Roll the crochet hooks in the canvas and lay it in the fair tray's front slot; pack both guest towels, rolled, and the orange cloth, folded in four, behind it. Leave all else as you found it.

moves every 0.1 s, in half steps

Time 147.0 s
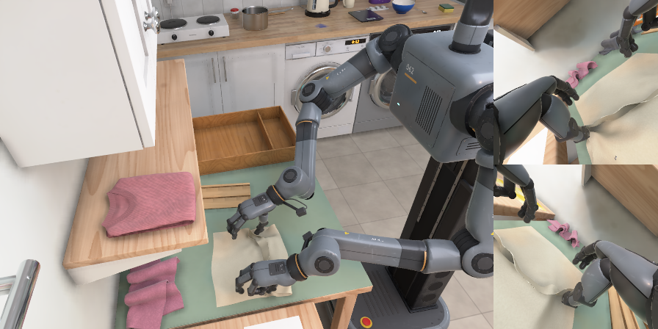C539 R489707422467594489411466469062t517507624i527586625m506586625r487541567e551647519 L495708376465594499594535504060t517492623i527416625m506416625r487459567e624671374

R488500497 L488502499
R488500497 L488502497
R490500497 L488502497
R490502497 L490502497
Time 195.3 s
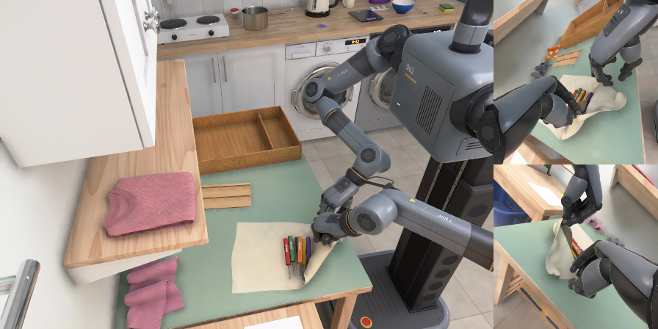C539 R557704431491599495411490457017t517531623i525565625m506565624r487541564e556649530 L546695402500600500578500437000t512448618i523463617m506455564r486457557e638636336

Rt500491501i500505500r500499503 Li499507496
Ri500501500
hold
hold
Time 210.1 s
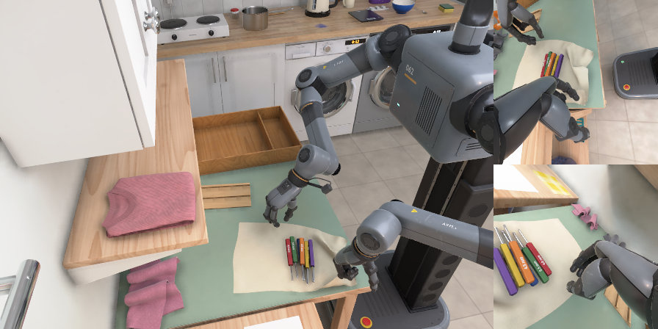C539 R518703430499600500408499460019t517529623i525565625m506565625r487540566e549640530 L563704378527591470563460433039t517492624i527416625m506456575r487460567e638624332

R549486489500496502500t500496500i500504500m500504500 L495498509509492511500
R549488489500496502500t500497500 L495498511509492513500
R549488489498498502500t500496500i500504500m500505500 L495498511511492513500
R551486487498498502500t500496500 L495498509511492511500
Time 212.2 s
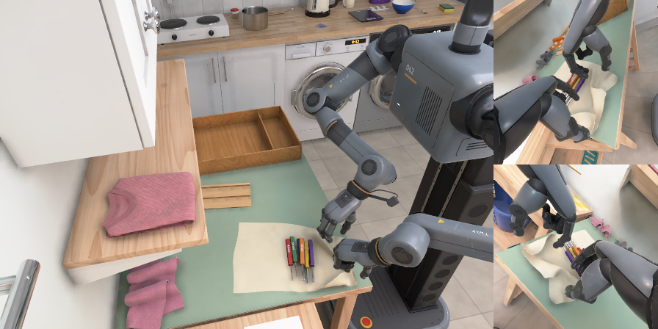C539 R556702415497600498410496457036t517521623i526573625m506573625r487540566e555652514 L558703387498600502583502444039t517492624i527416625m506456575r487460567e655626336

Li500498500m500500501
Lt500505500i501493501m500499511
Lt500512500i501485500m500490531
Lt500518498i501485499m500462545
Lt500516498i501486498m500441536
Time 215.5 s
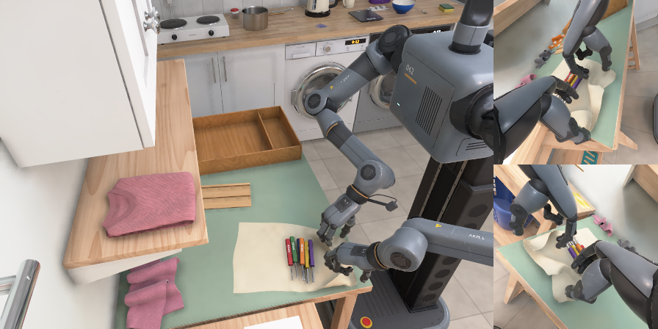C539 R556707415497600499410496456036t517521623i526573625m506573625r487540566e556653514 L558707387498600502583503444066t517494624i527413625m506411624r487460567e655629338

R500506502 L500506502t499496500i500505500m500505500
R500506500 L500504502500502502500t499496500i499505500m500508500
R500506500 L500504500t500496500i499505500m500505500
R500506500 L500506500t500492500i500505500m500505500
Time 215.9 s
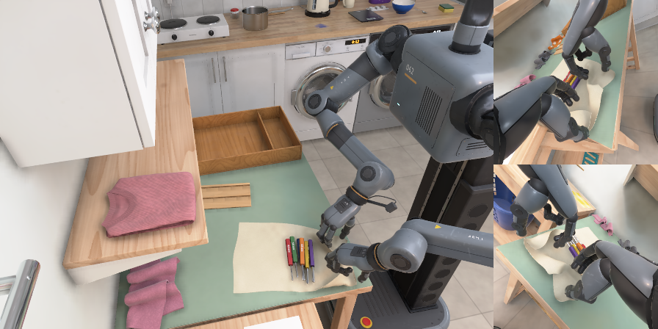C539 R556708415497600499410496456036t517521623i526573625m506573625r487540566e556653514 L558708387497600502582504443055t517490624i527419625m506418625r487460567e656629338

R500506500e496496498 L500506500t500496500i500505500m500505500
R500504500 L500504500t500496500i500505500m500505500
R500502500 L500504500t500496500i500505500m500505500
R500502500 Lm500504500
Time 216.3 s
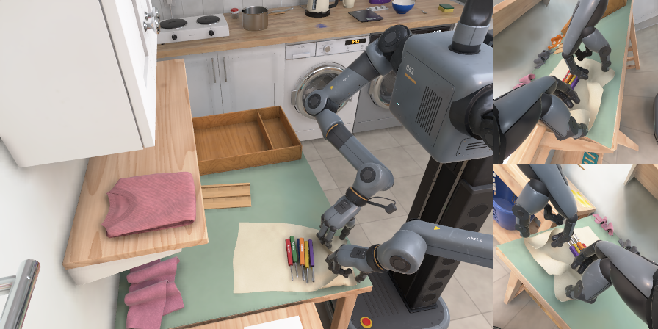C539 R556709415497600499410496456036t517521623i526573625m506573625r487540566e556653514 L558709387497600502582504443042t517484624i526425625m506424625r487460567e655630338

Lt500496500
Lt500496500i500503500m500502500r500500499
Lt500499500i500501500
R500502502 L500502500t500498500i500501500m500501500
Lt500499500i500499500
Lr500500501
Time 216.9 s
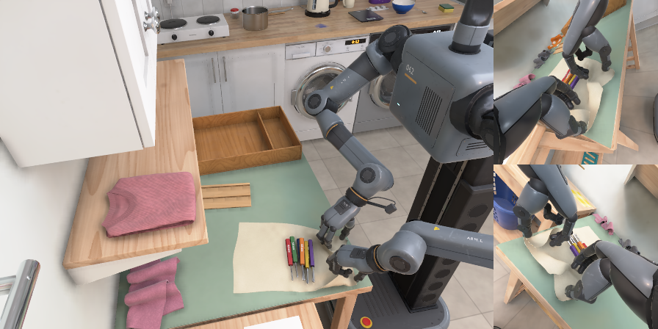C539 R556709415497600499410496456036t517521623i526573625m506573625r487540566e556653514 L558709387497600502582504443036t517480624i526427625m506427624r487460567e655631338

hold
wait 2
L500500500500500498500
hold
R500502500 L498500500498500496500
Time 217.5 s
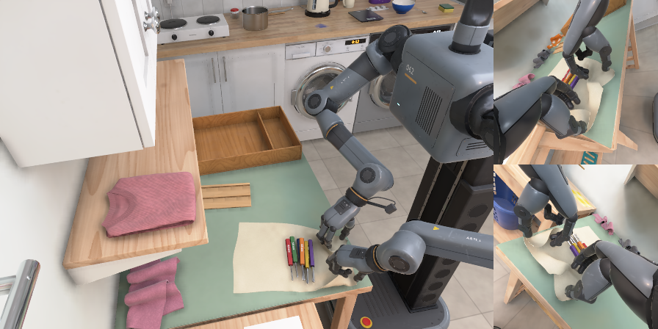C539 R556709415497600499410496456036t517521623i526573625m506573625r487540566e556653514 L558709387497600502582503443036t517480624i526427625m506427624r487460567e655630338

L498502502495498494500
R500502500
R500502500 L498500500497500494500
R500504500 L498500500495500492500
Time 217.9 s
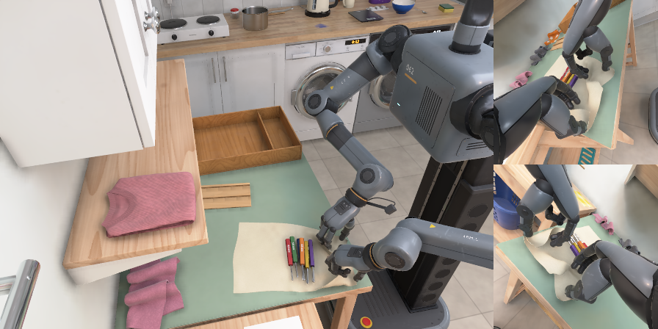C539 R556710415497600499410496456036t517521623i526573625m506573625r487540566e556653514 L558710387502600498583497444036t517480624i526427625m506427624r487460567e653632338

R500504502 L498502500495500492500
L498502502495500494500
R500502500 L498502502495500494500
R500504500 L498500502495500492500
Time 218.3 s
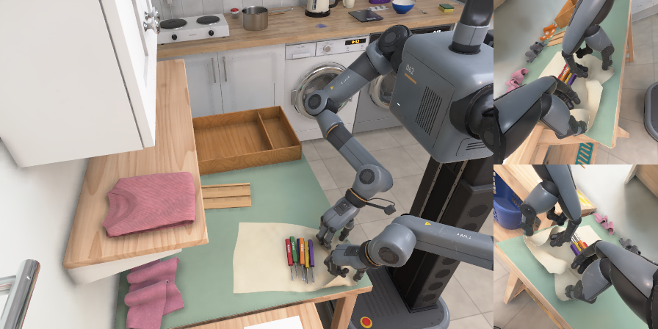C539 R556711415497600499410496456036t517521623i526573625m506573625r487540566e556653514 L558710387507600495583491444036t517480624i526427625m506427624r487460567e651633338

L500502500495500492500
R500502502 L498502500495500494500
R500504502 L498502500495500494500
L498502500495500492500
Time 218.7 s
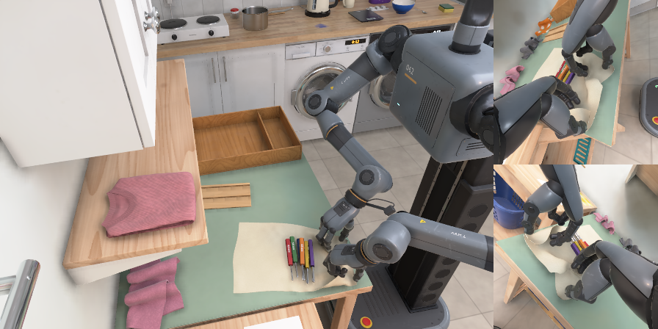C539 R556712416497600499410496456036t517521623i526573625m506573625r487540566e556654515 L557711387512599491582485445036t517480624i526427625m506427624r487460567e648635338

R500502500 L498502500495500492500
R500502500 L498500502495500492500
R500504502 L498500502497500494500
L500502500497500494500
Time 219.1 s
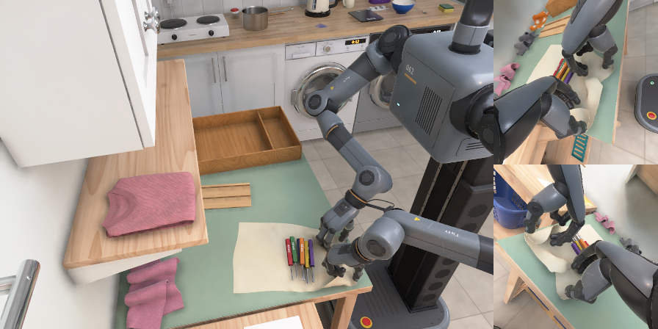C539 R556712416497600499410496456036t517521623i526573625m506573625r487540566e557654515 L557711387517598489581480445036t517480624i526427625m506427624r487460567e645636338

L500502500
R500502500 L498500500498500496500
L498500500
L500500500498500498500
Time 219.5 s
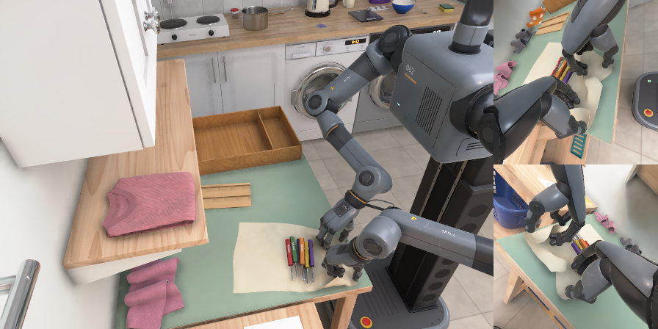C539 R556713416497600499410496456036t517521623i526573625m506573625r487540566e557654515 L557711387520597487581476446036t517480624i526427625m506427624r487460567e643637338

hold
L500500502
hold
hold
L502500498t500498500i500502500m500502500
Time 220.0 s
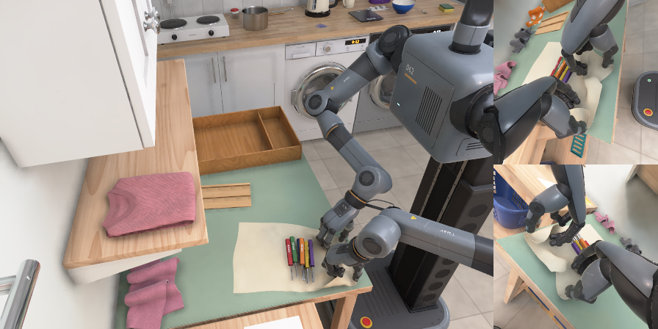C539 R556713416497600499410496456036t517521623i526573625m506573625r487540566e557654515 L557711387520597486581476446036t517480624i526427625m506427624r487460567e642637338

L504502498t500496500r500500499
L504502498t500498500
Lt500498500m500501500
L502500498t500493498i500503499m500503499r500500499
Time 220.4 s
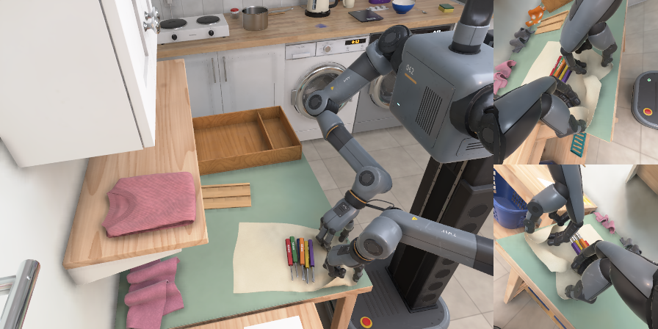C539 R556713416497600499410496456036t517521623i526573625m506573625r487540566e557654515 L558711387520597486581476446032t517477624i526429625m506429624r487460566e643637338

L502502498t500495500i500505500m500505500r500500501
L502502498r500500501
Lt500498501i500503501m500504501
L502500498t500497500i500504500m500504500
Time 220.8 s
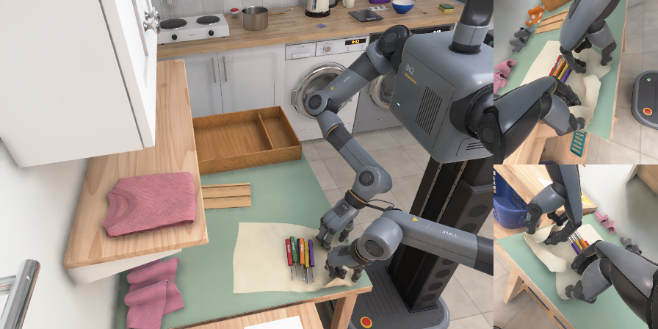C539 R556713416497600499410496456036t517521623i526573625m506573625r487540566e557654515 L558712386520597486581476446022t517472624i525433625m506434625r487460567e643636337

L504500498t500497499i500502499m500502499r500500499
Lt500499500i500503500m500502500r500500499
L502500498t500499500i500501500m500501500
L502502498t500495499i500503500m500503500r500500499
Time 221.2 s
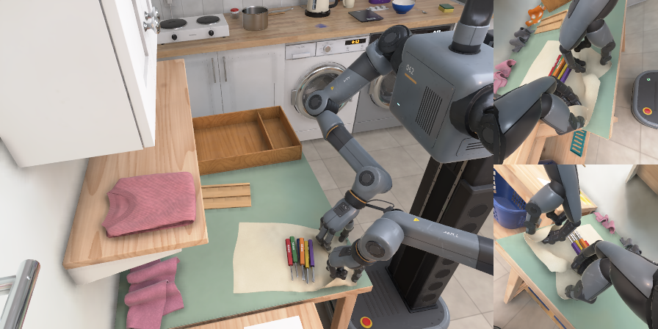C539 R556713416497600499410496456036t517521623i526573625m506573625r487540566e557654515 L559712386520597486581476446016t517470623i525437625m506437624r487460566e644636337

Lt500497500i500504500m500504500r500500501
Lt500497500i500504500m500504500
L498500502t500498501i500504500m500504500
L496502502t500497500i500505500m500505500
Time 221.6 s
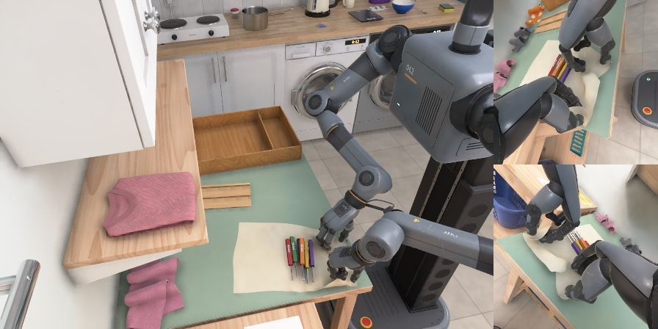C539 R556713416497600499410496456036t517521623i526573625m506573625r487540566e557654515 L559712386520597486580476446008t517466623i525441625m506442624r487460567e644636337

L496502502t500496500i500505500m500505500
Lt500496500i500505500m500505500
Lt500496500i500505500m500505500
Lt500496500i499505500m500505500
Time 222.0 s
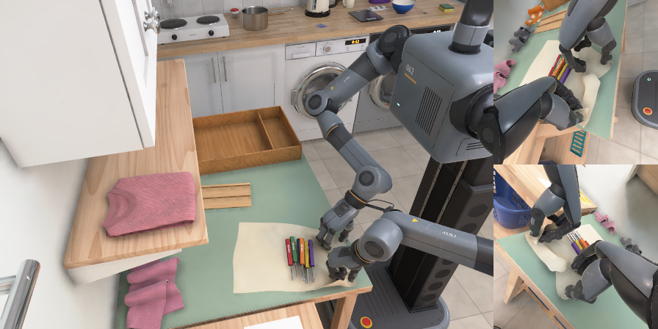C539 R556713416497600499410496456036t517521623i526573625m506573625r487540566e557654515 L558713386520597486581476446000t517463624i524446625m506447625r487460567e644637338

Lt500494500i499506499m500506500
Lt500493499
Lt500491497i500506498m500505497r500500499
Lt501484495i499509497m500508496r500500497
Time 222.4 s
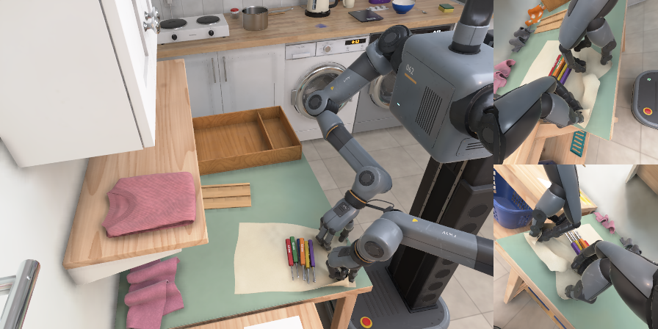C539 R556713416497600499410496456036t517521623i526573625m506573625r487540566e557654515 L558712386520597486580476446000t517463625i524449625m506449626r487460566e644637338

Lt502478492i499512495m500511494
Lr500500497
Lr500500497
Li499511496r500500497
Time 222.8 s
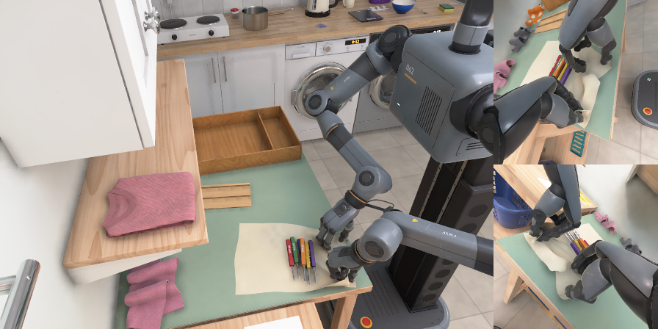C539 R556713416497600499410496456036t517521623i526573625m506573625r487540566e557654515 L558713386520597486580476446000t516463625i524450625m506450626r487460562e644637338

Lr500500497
R500502500 Lr500500497
R500504500
R500506500 Lr500499498
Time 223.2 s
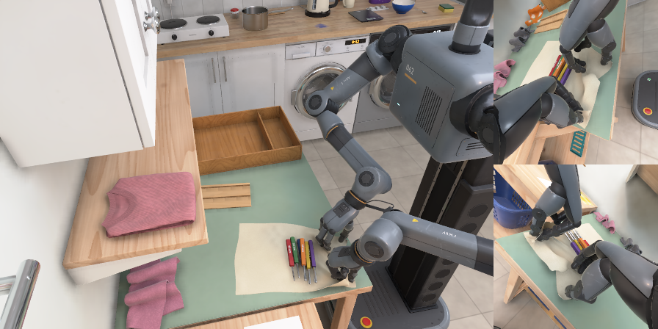C539 R556713416497600499410496456036t517521623i526573625m506573625r487540566e557654515 L558713386520597486580476446000t516463625i524450625m506450626r487460559e644637338

R500506500 Lr500499498
R500506500
R500506500 Lr500499499
hold
Lr500499499
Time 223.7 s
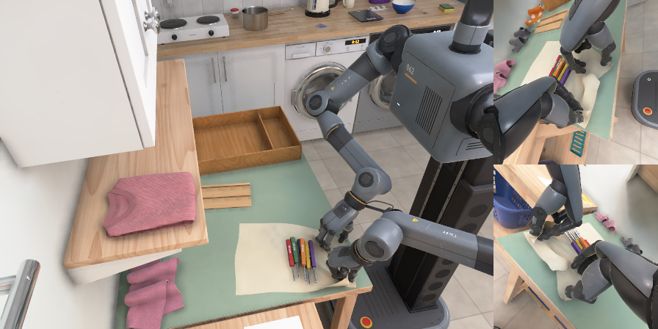C539 R556714416497600499410496456036t516521623i526573625m506573625r487540566e557654514 L558712386520597486580476446000t516463625i524450625m506450626r487458557e644637338

L498500500
Rt501500500
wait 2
Rt501502501i500498500m500498500
Rt501506500i500497500m500496499
